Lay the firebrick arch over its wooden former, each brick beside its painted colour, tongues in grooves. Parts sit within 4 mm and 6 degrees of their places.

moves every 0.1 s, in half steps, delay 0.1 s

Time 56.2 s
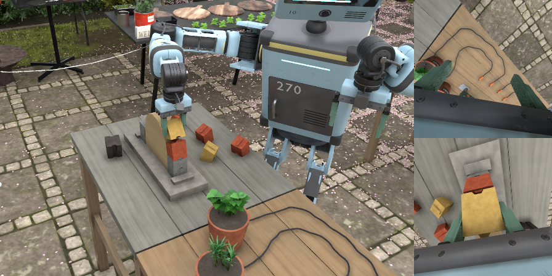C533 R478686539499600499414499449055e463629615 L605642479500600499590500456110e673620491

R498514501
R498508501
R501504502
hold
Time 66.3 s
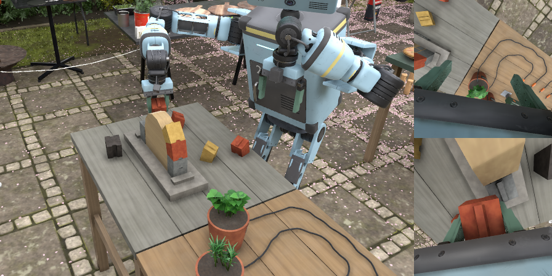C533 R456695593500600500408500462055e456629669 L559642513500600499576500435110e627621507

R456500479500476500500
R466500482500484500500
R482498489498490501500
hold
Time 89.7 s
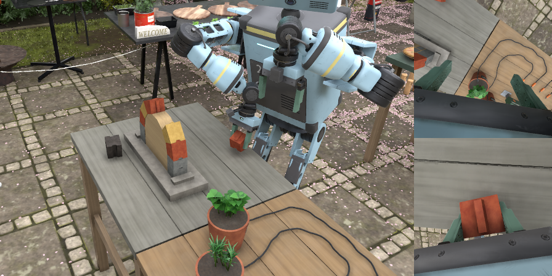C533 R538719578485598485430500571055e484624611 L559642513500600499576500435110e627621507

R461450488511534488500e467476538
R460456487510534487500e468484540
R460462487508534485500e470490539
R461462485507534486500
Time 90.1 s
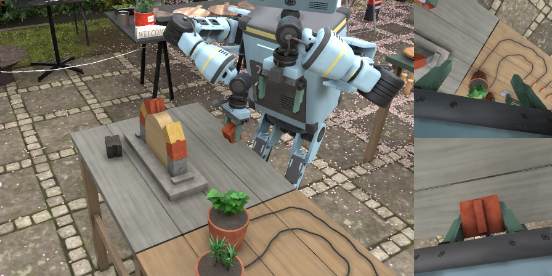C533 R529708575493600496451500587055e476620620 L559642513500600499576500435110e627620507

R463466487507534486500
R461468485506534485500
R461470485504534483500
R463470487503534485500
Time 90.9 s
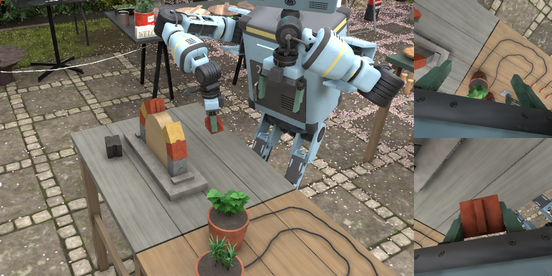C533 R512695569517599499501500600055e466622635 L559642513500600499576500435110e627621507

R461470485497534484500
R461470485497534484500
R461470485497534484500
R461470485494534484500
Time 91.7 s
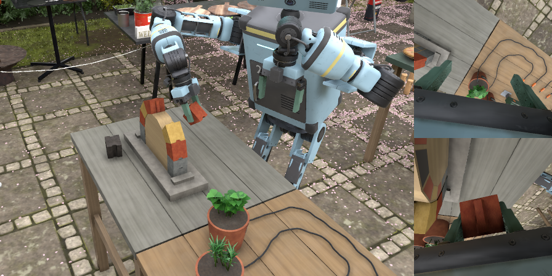C533 R494681563535591478552501586055e460623650 L559642513500600499576500435110e627621507

R457468477491532487500
R453466472488534489500
R453470469488534489500
R452474465488532489500
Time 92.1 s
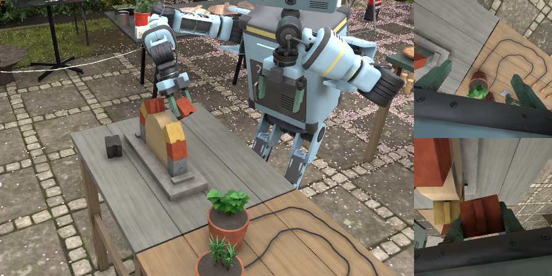C533 R484674557536585462572501570055e459623654 L559642513500600499576500435110e627621507

R452482462488530492500
R462490464490524495500
R474496472493516495500
R487500485496508498500
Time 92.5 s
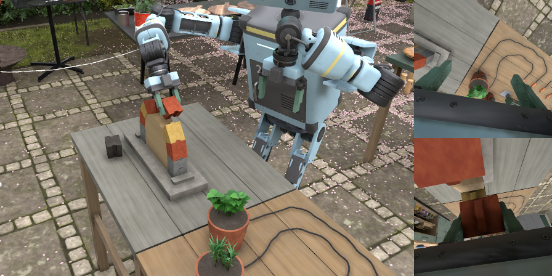C533 R475671549532580449584500554055e459624654 L559642513500600499576500435110e627620507

R495500497
hold
hold
R502510499500502500500
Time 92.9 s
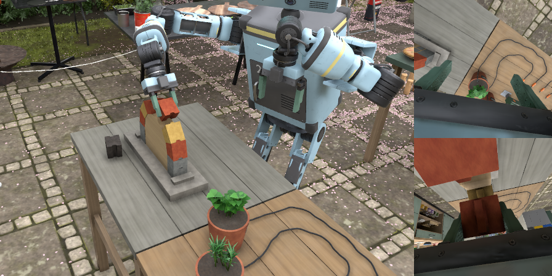C533 R474671548531579447585501552055e459624654 L559642513500600499576500435110e627620507

R500522497
R500526497
R499522498
R500520500
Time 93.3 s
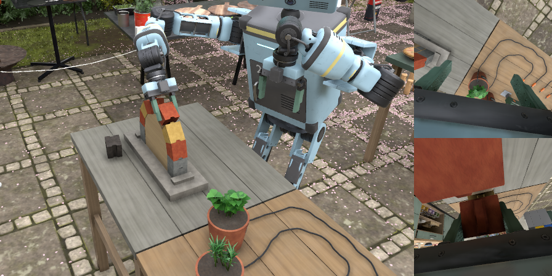C533 R474677547531579447586501551055e459627653 L559642513500600499576500435110e627620507

R500514500
R501508502
R501506502
hold
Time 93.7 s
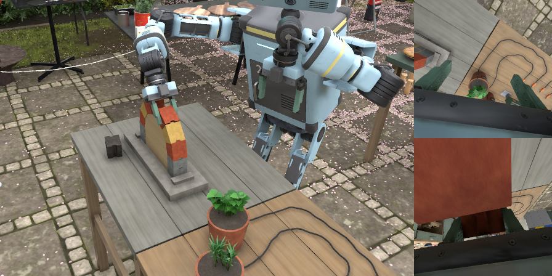C533 R474679547531579447586501551055e459628653 L559642513500600499576500435110e627620507

hold
R500498500
hold
R500500500500500500513
hold
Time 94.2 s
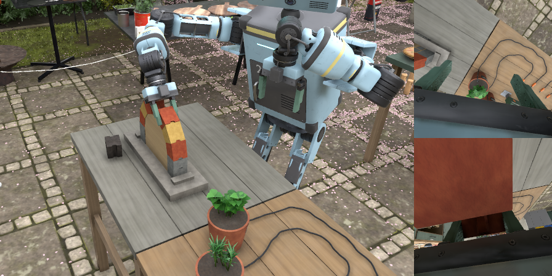C533 R474679547531579447586501551061e459628653 L559642513500600499576500435110e627620507

hold
hold
R498498501500500500518
R495478510
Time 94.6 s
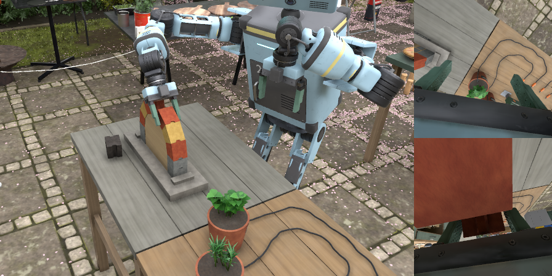C533 R474679547531579447586501551082e459628653 L559642513500600499576500435110e627621507

R489454518
R474440535503502500500
R460438549507504502500
R443444559508506504500
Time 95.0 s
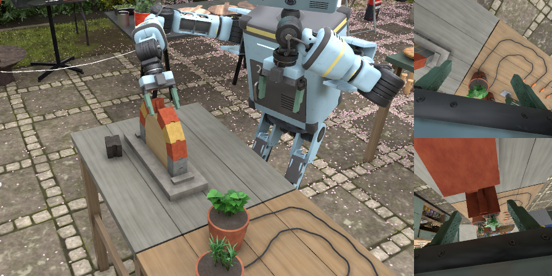C533 R468667554529580448587500550086e458623660 L559642513500600499576500435110e627620507

R431460561508506504500
R419480559508506504500
R411498552510506505500e500492521
R408520536511506507500e500502503
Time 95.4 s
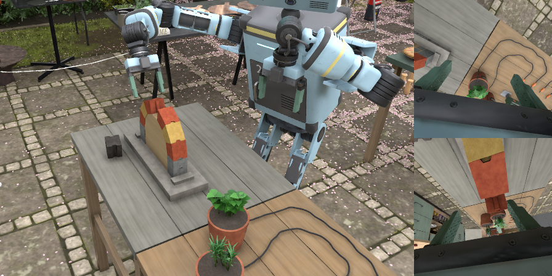C533 R451662567525584452589500546086e458621667 L559642513500600499576500435110e627621507

R409538522510508505500e497510481
R414556507511508504500e499520464
R421566496511508507500
R433580492511508507500
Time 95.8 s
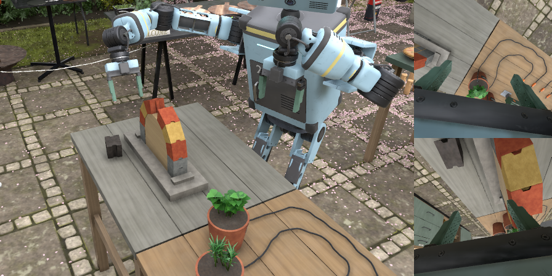C533 R432674570519589458591500540086e458625661 L559642513500600499576499435110e627621507

R443586488510508505500
R453592488511506504500
R459596492510506505500
R472596500508506504500
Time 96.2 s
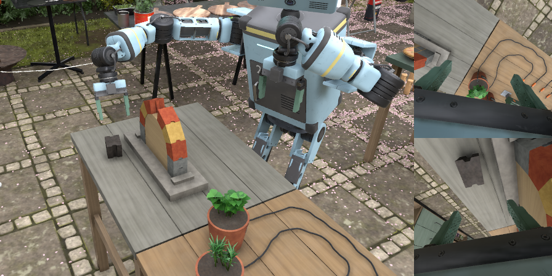C533 R421694568514592464593499536086e459635648 L559642513500600499576500435110e627621507

R481590508508506504500
R490570513
R497548515503502503500
R498524510
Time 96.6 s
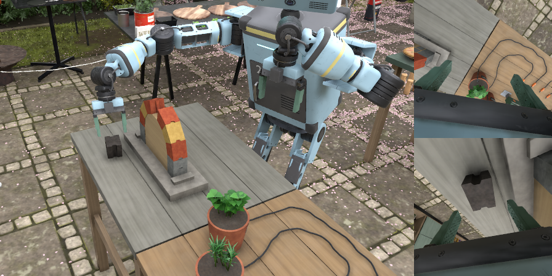C533 R418709570512594467594500533086e460642646 L559642513500600499576500435110e627621507

R500508503
hold
hold
R499528496
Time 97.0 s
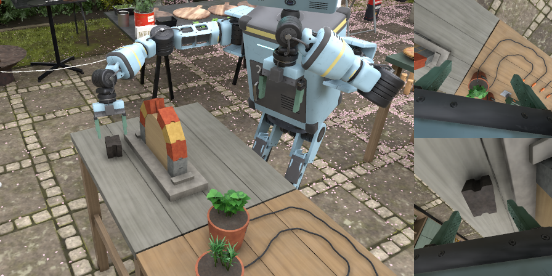C533 R418711571511594468594500533086e460643646 L559642513500600499576500435110e627621507

R501558492
R504574489499500498500
R502568490497500500460
R503546495498500501460
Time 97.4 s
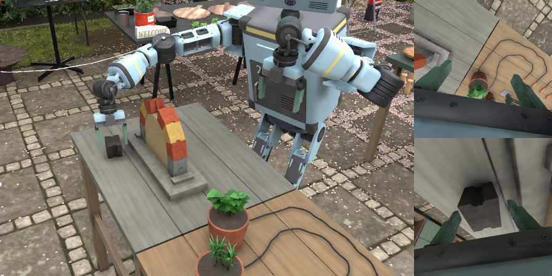C533 R418725569512594467594500533083e463652640 L559642513500600499576500435110e627621507

R502520499500500500460
R499506498500500500460
R500504500500500500460
R500504500500500500490
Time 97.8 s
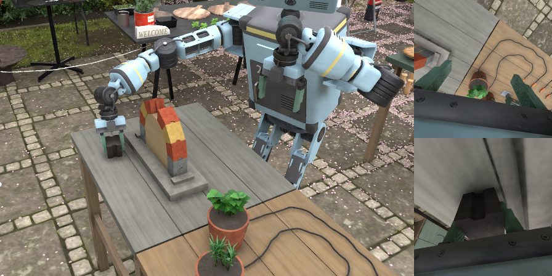C533 R418727568511594467594500533055e464654639 L559642513500600499576500435110e627621507

R500504500500500500490
R500504500500500500490
hold
hold
R506482498
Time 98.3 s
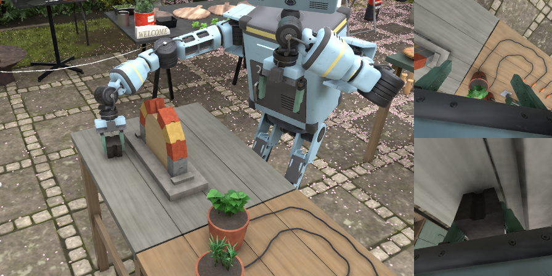C533 R418727568511594467594500533055e464654639 L559642513500600499576500435110e627621507

R513456497
R525424492
R538406492
R544398487502496499500e489428525
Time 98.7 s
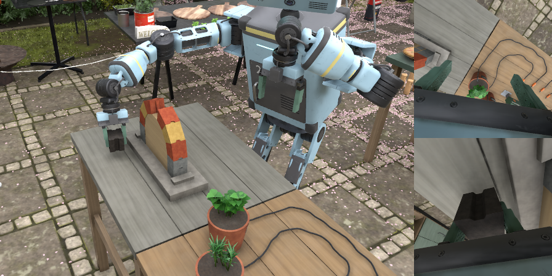C533 R424713567511594466594501533055e460643647 L559642513500600499576500435110e627621507

R543396482502494499500
R539396478500492500500
R533394477500492500500
R531394474500492500500
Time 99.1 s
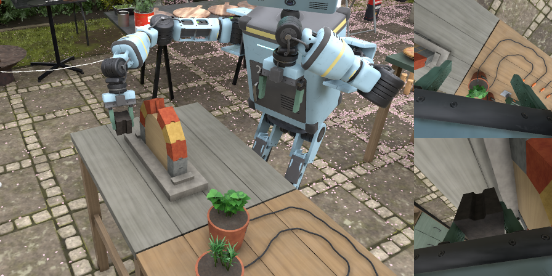C533 R432691562513594468593500538055e460630648 L559642513500600499576500435110e627621507

R532394473500490500500
R539398475500490500500
R547404478500490500500
R564418485500490500500
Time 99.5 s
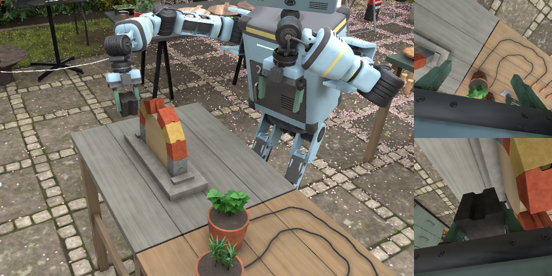C533 R441668557515594469589500545055e462620645 L559642513500600499576500435110e627621507

R581434494500490500500
R592460503500492500500
R591486512499492498500
R573506515e498484525
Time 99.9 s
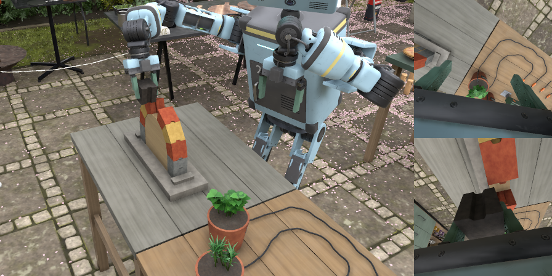C533 R460660557517594470586501551055e463613650 L559642513500600499576500435110e627621507

R549512514e498490523
R526506509
R507504505
R500498500500498500500
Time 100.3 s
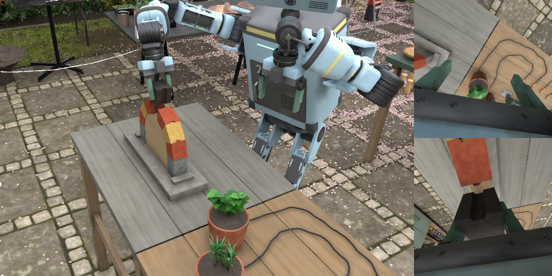C533 R467661559518594470586500551055e463612653 L559642513500600499576500435110e627621507

hold
R500498500
R500500500
R500514500
R502528499500502500500
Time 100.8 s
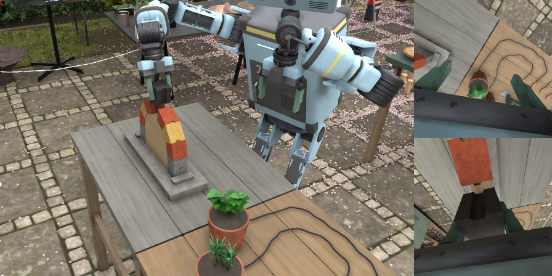C533 R467662559518594470586501552055e462612652 L559642513500600499576500435110e627621507

R502536499
R502536499
R500532500
R501526502
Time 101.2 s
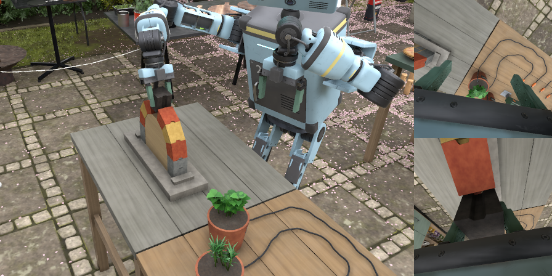C533 R467670559517594470586500551055e461616652 L559642513500600499576500435110e627621507

R501518502
R500514500
R500508500
R500504500
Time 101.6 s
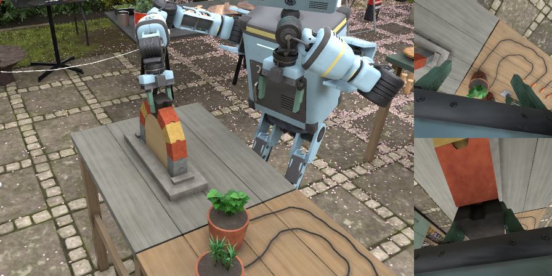C533 R467675559518594470586500551055e461617652 L559642513500600499576500435110e627621507

hold
hold
R500502500502500499513
hold
hold
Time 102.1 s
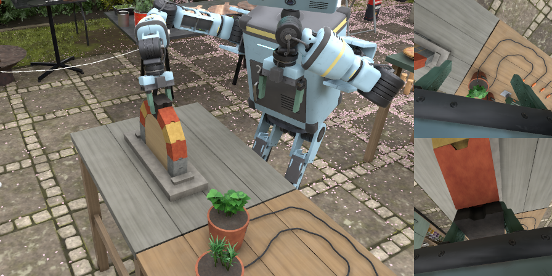C533 R467675559518594470586500551067e461618652 L559642513500600499576500435110e627621507

hold
R500488503500500500527
R498468504
R496442508
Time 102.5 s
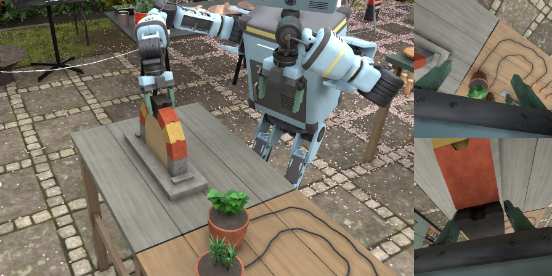C533 R467673559518594470586499551089e461616652 L559642513500600499576500435110e627621507

R495416512
R502406524
R515414540
R525428555
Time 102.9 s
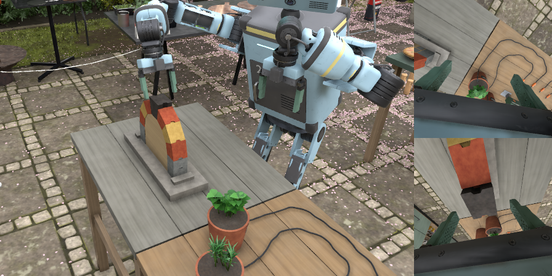C533 R467656563518594470586500551095e462609658 L559642513500600499576500435110e627621507

R533446561e505472559
R530464554
R521480537
R514494520
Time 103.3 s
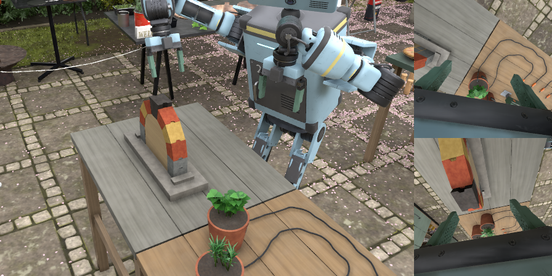C533 R474645575518594470586500551095e463605668 L559642513500600499576500435110e627620507

R505496506
hold
R500500500
hold
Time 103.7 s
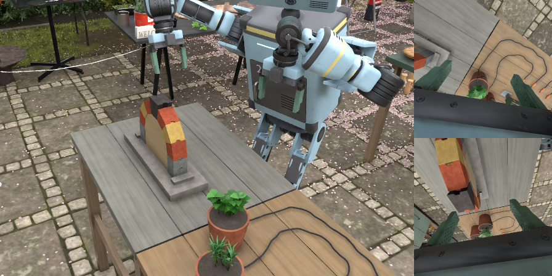C533 R475644577518594470586500551095e463605669 L559642513500600499576500435110e627620507

hold
hold
hold
hold
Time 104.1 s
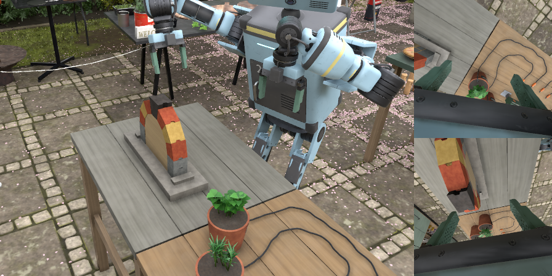C533 R475644577518594470586500551095e463605669 L559642513500600499576500435110e627620507

hold
hold
hold
hold
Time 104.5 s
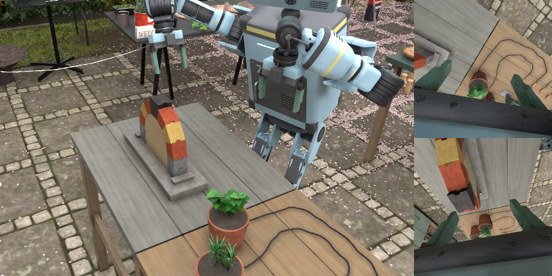C533 R475644577518594470586500551095e463605669 L559642513500600499576500435110e627620507

done
